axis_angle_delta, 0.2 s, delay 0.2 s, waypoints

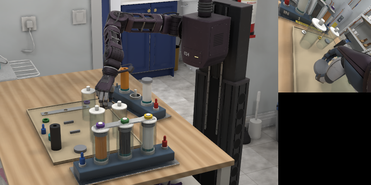R 612 6 88, 2 2 -100, 88 47 3, 40, tips 13 13 104, 20 65 105, 5 65 105, -8 33 50, -18 33 45. Base. Camera 1630 1384 847, -60 -70 -38, -76 65 1

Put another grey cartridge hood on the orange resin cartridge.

position: -3.6 -2.8 3.4; rotation: 0.13 -0.21 0.97 11.0; gripper: 2.5; thumb: 0.1 1.6 -0.3; index: -0.1 -0.8 -0.1; middle: 0.0 -0.7 -0.2; ring: 0.0 0.0 -0.1; little: 0.0 0.0 -0.1
base: 0.0 0.0 0.0
